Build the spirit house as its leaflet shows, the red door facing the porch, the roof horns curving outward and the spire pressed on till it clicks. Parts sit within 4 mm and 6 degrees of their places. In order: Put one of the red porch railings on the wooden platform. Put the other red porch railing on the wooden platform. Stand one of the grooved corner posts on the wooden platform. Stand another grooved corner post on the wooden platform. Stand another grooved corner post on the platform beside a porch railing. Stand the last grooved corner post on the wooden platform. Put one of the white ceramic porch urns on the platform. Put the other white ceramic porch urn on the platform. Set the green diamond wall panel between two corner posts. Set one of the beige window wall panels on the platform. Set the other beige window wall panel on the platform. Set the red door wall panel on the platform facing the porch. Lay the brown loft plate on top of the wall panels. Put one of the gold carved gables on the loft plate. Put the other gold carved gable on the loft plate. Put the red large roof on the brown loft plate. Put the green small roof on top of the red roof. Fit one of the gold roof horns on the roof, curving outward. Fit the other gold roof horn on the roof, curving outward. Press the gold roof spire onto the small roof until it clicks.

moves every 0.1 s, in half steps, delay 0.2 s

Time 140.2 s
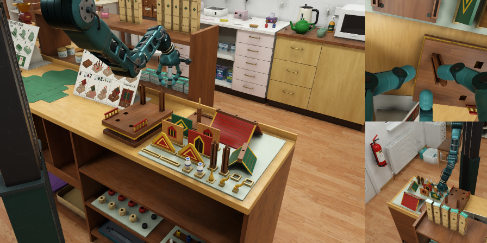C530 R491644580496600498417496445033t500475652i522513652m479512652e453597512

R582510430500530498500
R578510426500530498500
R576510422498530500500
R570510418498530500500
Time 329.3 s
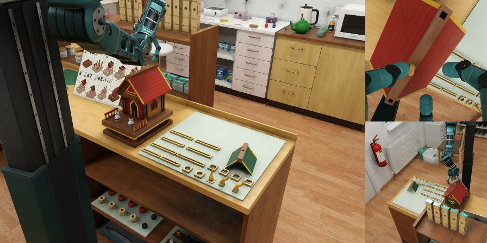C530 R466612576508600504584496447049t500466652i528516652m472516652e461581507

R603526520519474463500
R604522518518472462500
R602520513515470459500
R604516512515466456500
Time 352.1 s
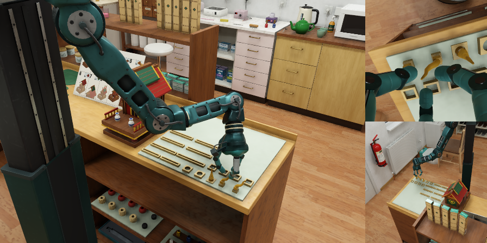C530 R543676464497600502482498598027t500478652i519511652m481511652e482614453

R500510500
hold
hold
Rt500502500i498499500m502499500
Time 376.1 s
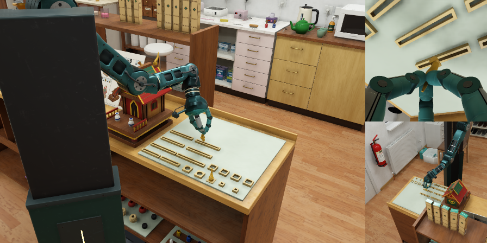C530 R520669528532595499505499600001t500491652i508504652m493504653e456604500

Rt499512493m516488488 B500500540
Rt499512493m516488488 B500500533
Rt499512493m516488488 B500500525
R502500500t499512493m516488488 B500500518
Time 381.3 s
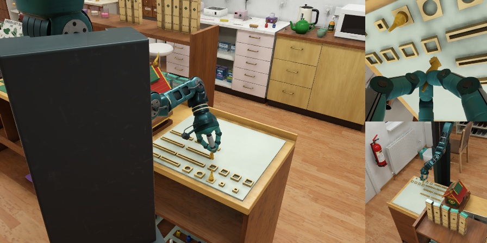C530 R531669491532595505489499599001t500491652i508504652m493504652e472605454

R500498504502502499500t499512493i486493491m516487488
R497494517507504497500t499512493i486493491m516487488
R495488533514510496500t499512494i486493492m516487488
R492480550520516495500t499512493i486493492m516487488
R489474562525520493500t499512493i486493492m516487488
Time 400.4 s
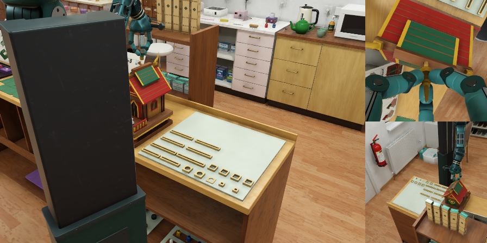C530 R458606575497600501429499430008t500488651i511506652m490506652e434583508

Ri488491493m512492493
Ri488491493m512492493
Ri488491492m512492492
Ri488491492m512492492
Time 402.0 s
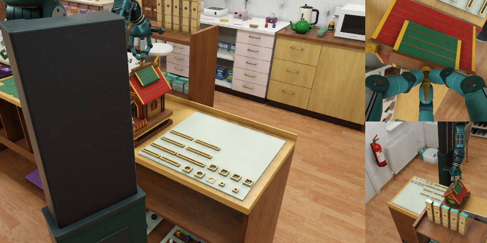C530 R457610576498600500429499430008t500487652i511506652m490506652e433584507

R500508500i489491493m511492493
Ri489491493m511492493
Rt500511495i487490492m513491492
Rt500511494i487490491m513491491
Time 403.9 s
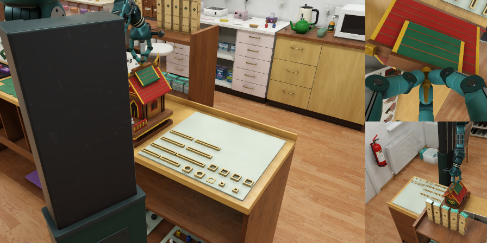C530 R457613576499600502429500430007t500488651i510506651m490506651e433586506

R500512500
R499506498
hold
R500506500
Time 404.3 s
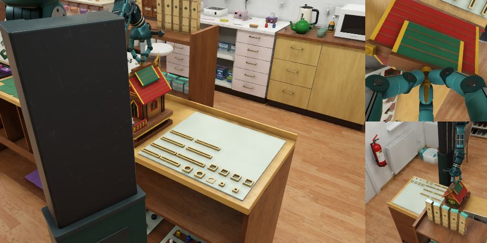C530 R457612576498600501429499430007t500488651i510506651m490506651e433586506

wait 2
R500498500
R500494500
R500492500t500518489i476486482m523486483
Rt500519489i474485481m525486482
Rt500520488i473484479m526485480
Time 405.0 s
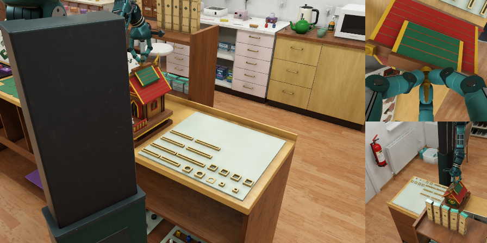C530 R457612576498600500429499430007t500488651i510506652m490506651e433585507

hold
R499498498
hold
hold
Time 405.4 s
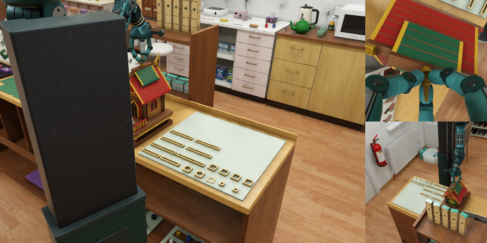C530 R457612576498600500429499430007t500488651i510506652m490506651e433585507

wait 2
Rt500511494i485492491m514492491
Rt500501500i499500500m501500500
Rt500499500i501500500m499500500
R499498498t500499500i501501500m499501500
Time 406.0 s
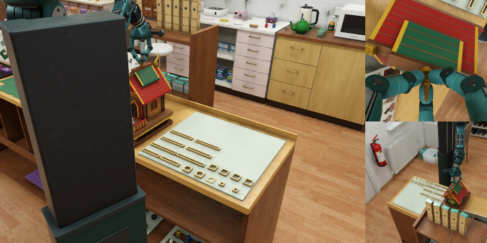C530 R457612576498600500429499430009t500487652i511506652m489506652e433585507

Rt500498499i501501499m499501499
Rt500498499i502501499m498501499
Rt500491500i508504500m492505500
Rt500485501i512507501m487507501
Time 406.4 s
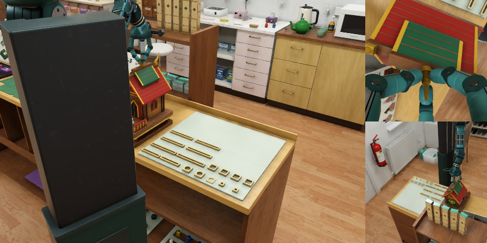C530 R457612576498600500429499430013t500485651i513508652m487507651e433585507

Rt500482501i516509501m484509501
Rt500482501i517510501m483510501
Rt500482500i517510500m483510500
Rt500487500i513507500m487507500
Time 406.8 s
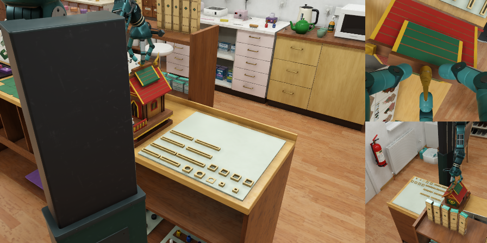C530 R457612576498600500429499430051t500465652i529517653m471517653e433585507

hold
hold
Rt500499500
hold
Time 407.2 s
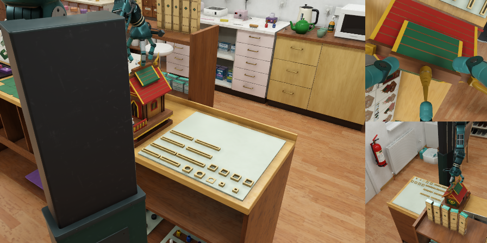C530 R457612576498600500429499430079t500452652i541524653m459524652e433585507

R500494500
R500482500
R500464500
R498444501
R474444495500494500500
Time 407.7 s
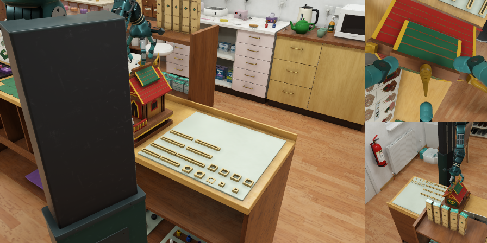C530 R457608576498600500429499430079t500452652i541524653m459524652e433584508

R430462485500486500500
R399482479498480501500
R389490478498476499500
R387492478500476500500
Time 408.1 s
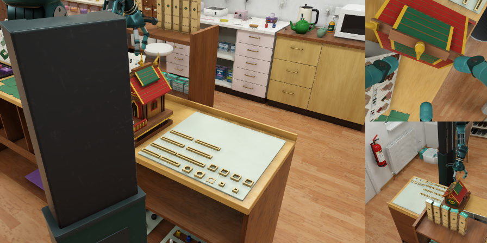C530 R445599573498600500435499424079t500452652i541524653m459524652e427583509

R388494476500476500500
R392494477498476501500
R392494477498476501500
R391494477499478502500
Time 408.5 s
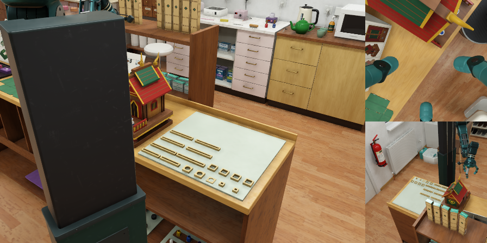C530 R420598568499600500450500413079t500452652i541524653m459524652e414587507

R389494478499478502500
R389492478500476500500
R391492477500476500500
R399494479500480500500
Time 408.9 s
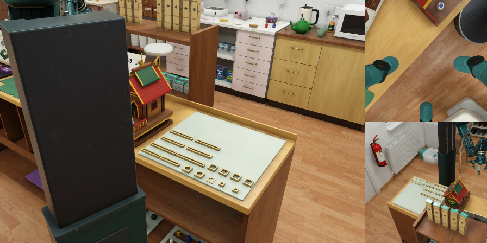C530 R397596564499600499466499406079t500452652i541524653m459524652e401588505

R414496481499482502500
R434496486499486502500
R454496491500490500500
R472498495500494500500
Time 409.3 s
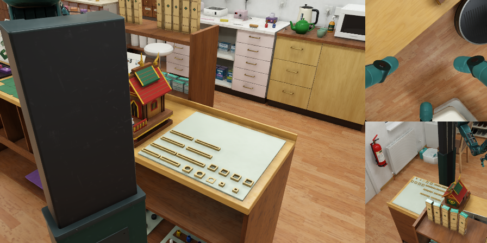C530 R378595560499600499479499402079t500452652i541524653m459524652e391587503

hold
hold
hold
hold
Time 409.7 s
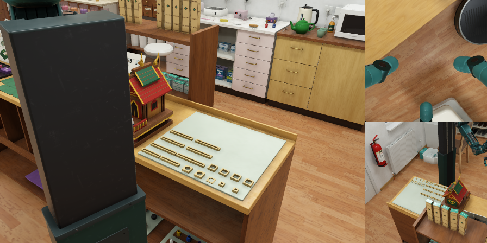C530 R374595559499600499482499402079t500452652i541524653m459524652e388586502

hold
hold
hold
hold
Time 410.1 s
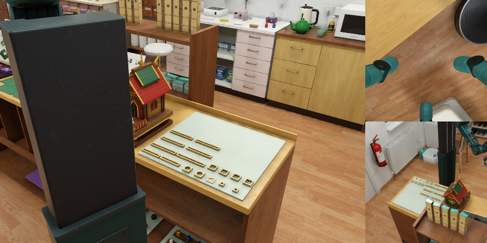C530 R374595559499600499481499402079t500452652i541524653m459524652e389586502

hold
hold
hold
hold
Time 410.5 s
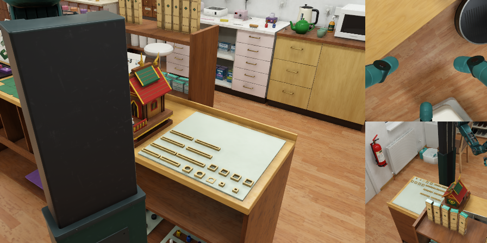C530 R374595559499600499481499402079t500452652i541524653m459524652e389586502

done
